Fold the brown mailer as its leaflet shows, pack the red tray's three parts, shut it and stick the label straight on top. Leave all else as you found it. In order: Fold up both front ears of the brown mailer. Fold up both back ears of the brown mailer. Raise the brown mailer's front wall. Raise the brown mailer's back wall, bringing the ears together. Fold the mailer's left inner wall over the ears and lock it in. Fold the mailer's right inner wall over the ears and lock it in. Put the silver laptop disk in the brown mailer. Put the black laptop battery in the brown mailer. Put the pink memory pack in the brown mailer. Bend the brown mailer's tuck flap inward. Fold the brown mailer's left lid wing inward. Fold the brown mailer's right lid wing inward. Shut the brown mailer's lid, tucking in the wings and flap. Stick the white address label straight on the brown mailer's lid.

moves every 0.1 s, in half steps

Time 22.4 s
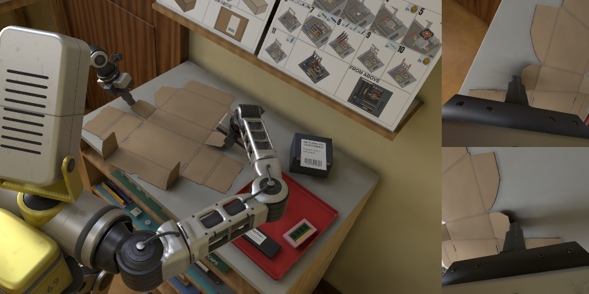C546 R521727470483591538584534457000e538674378 L437727512541591508584465457000e357669464

R479480508500494527500 L517482490478506486500
R475482510493492517500 L522484489480508497500
R476484512486492508500 L520484491486508508500
R473482514478490496500 L525482487489510520500
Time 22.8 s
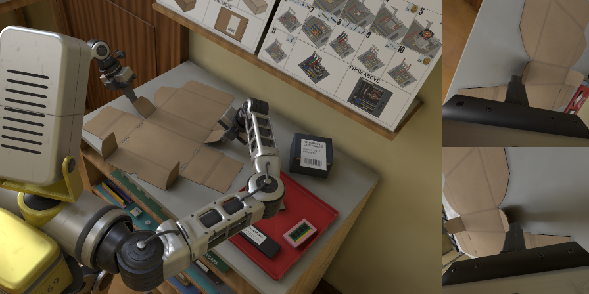C546 R517723472467588534579546460000e535675382 L441723510548588493579454460000e363670466

R469484515472490488500 L531484485492510530500
R462488519471494479500 L538488481498506536500e587464502
R461492520474498474500 L541492478507502537500
R458496520480498475500 L541496478510500532500
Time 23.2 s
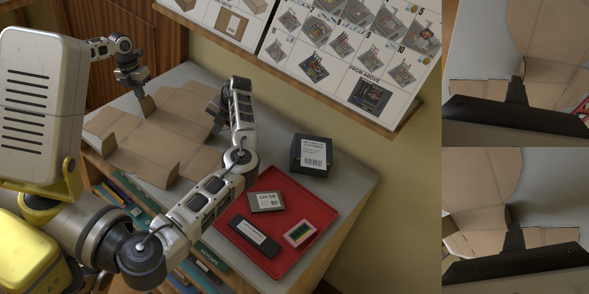C546 R509720476477597513586526456000e520669397 L449720506523597489586474456000e380663466

R459502522487500478500 L542504480511500522500
R459512522492500486500 L541514481506500513500
R462520519 L538520481
R467530516 L533528484
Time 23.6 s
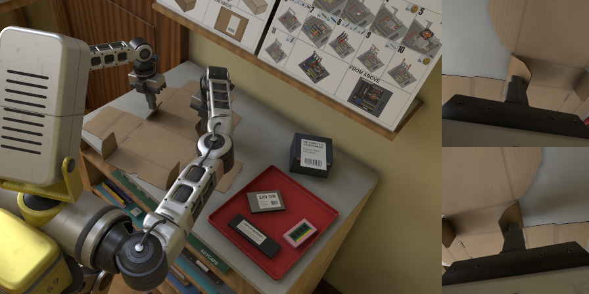C546 R500722480488599506588513455000e507669405 L457722502512599494588486455000e391663465

R473534514 L527532486
R483534510 L519534492
R487532506 L513532494
R493526505 L508526497
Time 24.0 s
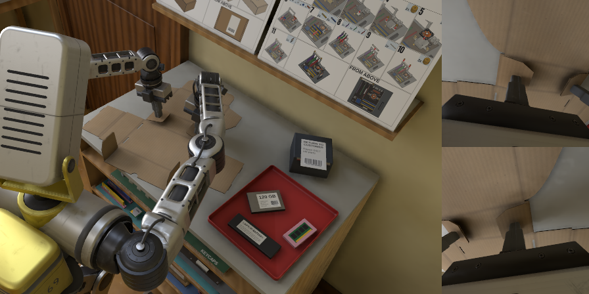C546 R496728483488599506588514455000e502672407 L462729500512599493588486455000e394666465

R498514501 L502512499
R508478497 L489468505e490480500
R516442491 L474422508e474456498
R523416481501500502500 L454396501e453442499
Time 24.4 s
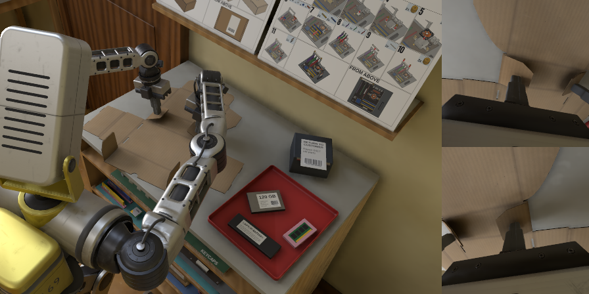C546 R497724482488599506588514455000e504670406 L460722501512599494588486455000e392662465

R520418473503500505500 L442406484
R503438466505500511500 L439442455503500500500
R480454458508500514500 L441474424
R452478456508500519500 L443492406506500501500e406476488
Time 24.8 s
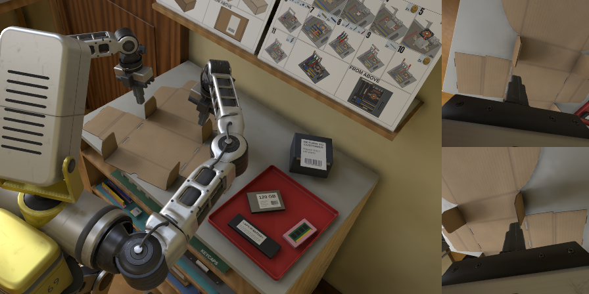C546 R498710475481598510587521456000e517663398 L447708491513599495588487455000e374654464

R428498460509500520500e548500461 L447496400506500501500e415478484
R415514470509500520500 L446500399506500501500e423486481
R412518479509500520500 L444502400506500501500e432492480
R413528495509500520500 L446502399506500501500e438494478
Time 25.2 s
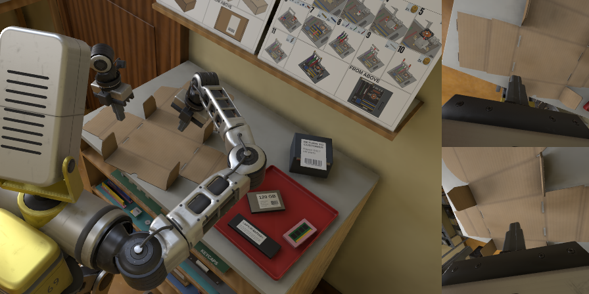C546 R481711468467593517583537458000e525665392 L435708470512599501588490454000e357650460

R416534510509500520500 L447504398504500502500e446496479
R419538518508498519500 L450510401504500502500e456500482
R427536517509498516500 L457516408506500501500e468500486
R452524512505500511500 L472514436e481500491
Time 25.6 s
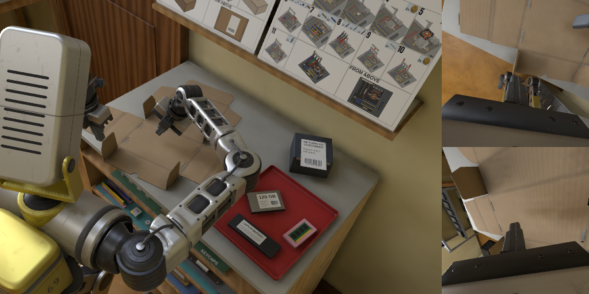C546 R463719471455586523577550461000e523672395 L424710449512599506588492454000e347650456

R479510505 L488506472
R495502503502500503500 L497502492
R500502500501500502500
hold
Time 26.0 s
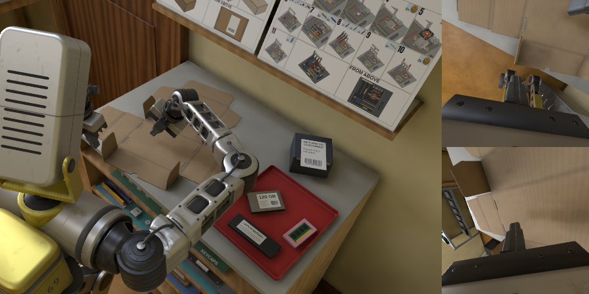C546 R461720472453585524575553462000e522674396 L423710445511599506588492454000e346650456

L501500502
R498502501 L501502502
R480526507 L500524500
R460552513 L502550499
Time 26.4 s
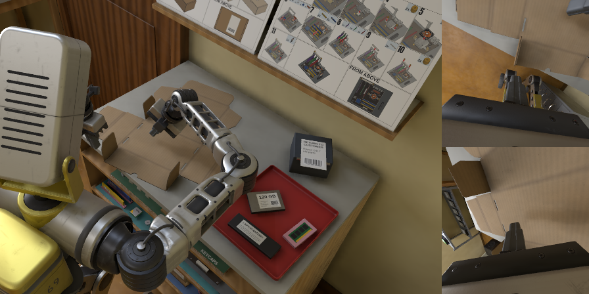C546 R459722472453585524576553462000e521675396 L423712445511599506588493454000e346650456

R466548511 L502564499
R486528505 L502562499500498500500
R498520501 L502540503
R497522502499498498500 L504514509
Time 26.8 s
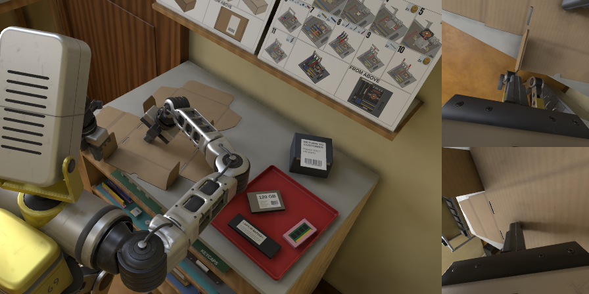C546 R455729474453585524575553462000e518679399 L423724445511599506589493455000e348655459

R497520502 L505496511
R498520501 L505490511498500501500
R498520501499500498500 L505486511
L505482511497500502500
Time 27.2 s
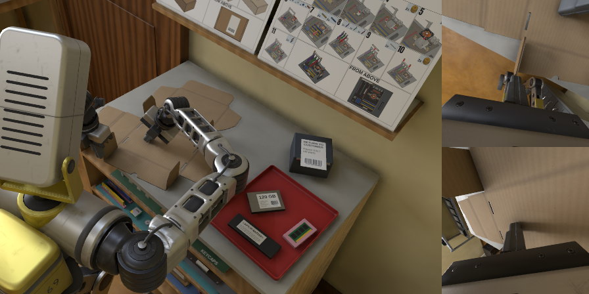C546 R455730474453585524576553462000e517679399 L424722447511599505589493455000e349655459

L508476514496500501500e502484496
L509474520496500501500
L512472528494500502500
R497518500 L517470535492500503500
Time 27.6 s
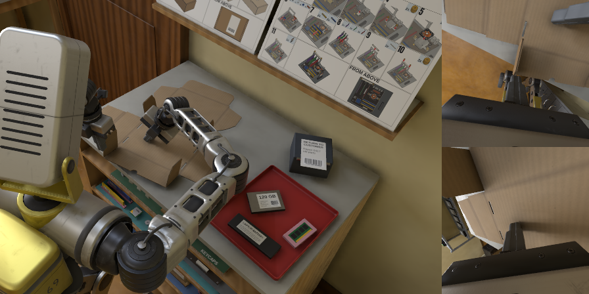C546 R455730474453585524576553462000e517679399 L426717450509600501589492455000e350652458

L523472540489500505500
L526476543487500506500
L527484549486500508500
L529492551486500508500
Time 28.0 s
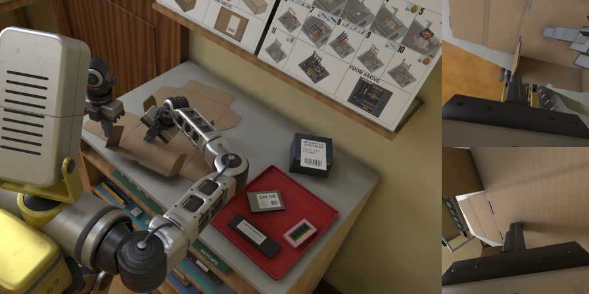C546 R455730474453585525576553462000e517679399 L431711459504600491589493456000e357651460

L527502549486500508500
L526510548487500506500
L524516544487500506500
L519520538489500505500e543506509
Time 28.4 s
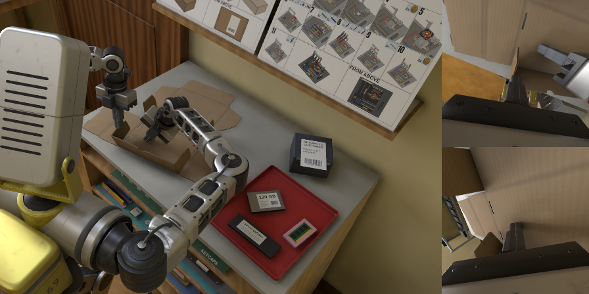C546 R455730474453585525576553462000e517679399 L436711467499598482590493456000e367653463

L512520524492500503500e526508506
L506514513498498501500e512506504
L512494521501482502500e514494500
L522472538502460503500
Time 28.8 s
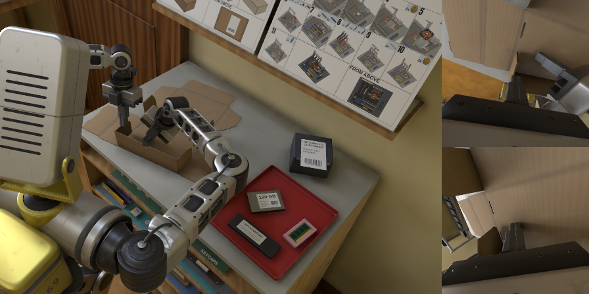C546 R455730474453585525576553462000e517679399 L439712472498598478592493461000e371653464

L527472552502440503500
L526486555503428505540
L524496554505422507540
L522498555505422507540e525492497
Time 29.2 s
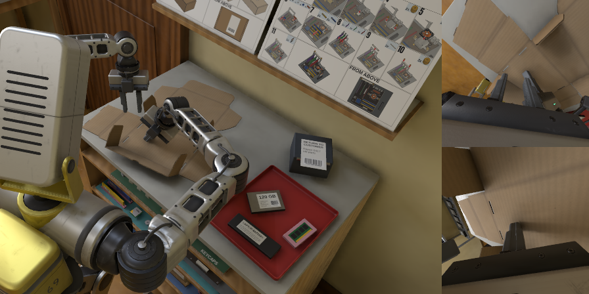C546 R455730474453585524576553462000e517679399 L444708483504598481599498511040e376651464

L522500555505422504540e528490498
L523500557505420504528e529492496
L523500557505420504500
L522502555506422505500
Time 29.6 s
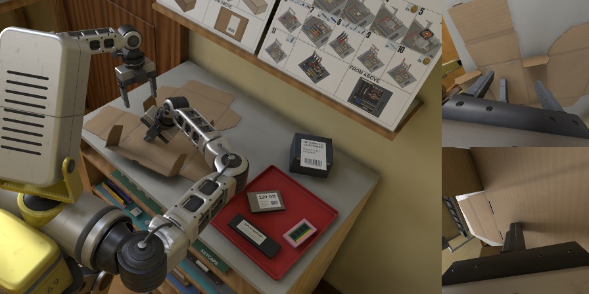C546 R455730474453585524576553462000e517679399 L449707495510599489576500565087e383650463

L521518554503434505500
L520538549502448503500
L512570528502468503500
L503592508e505532507
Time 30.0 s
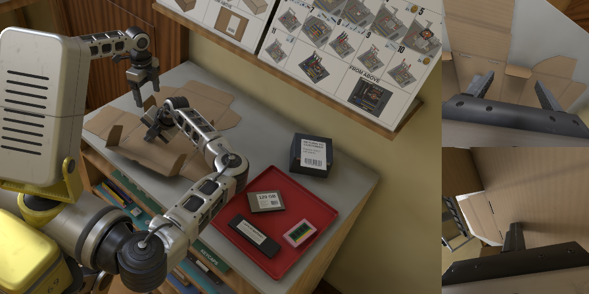C546 R455730474453585524576553462000e517679399 L453715505509599495545500589087e391655463

L497568495
L493526490
L495498489
L494492487
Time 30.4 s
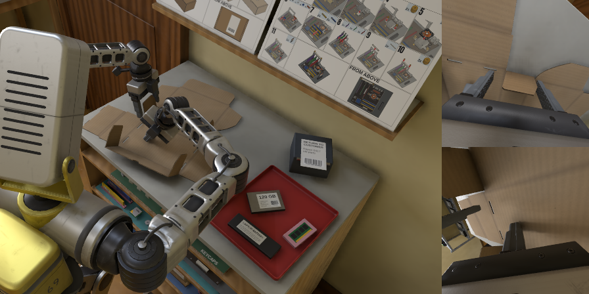C546 R454730474453585524576553462000e517679399 L452724503510599497545499590088e389656464

L494488487
L492484486
L493478483
L491476477
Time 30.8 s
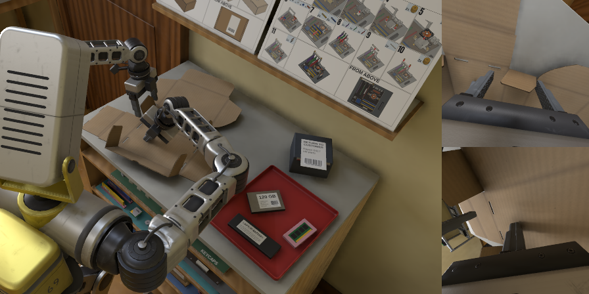C546 R454730474453585524576553462000e517679399 L452720501510599497545498590088e386654464

L486476470
L482476464496502501500
R501520502 L474478460497514502500
L470486458498530501500
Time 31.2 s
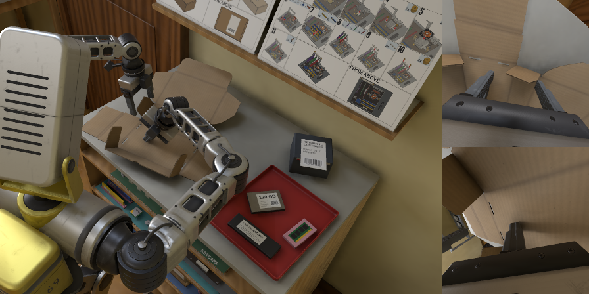C546 R454730474453585523576553462000e517679399 L448713495511599498548497588088e380649463

L467494457500538500500e454484493
L464502457504540499500
L466510458506540501500
L470516460504536499500
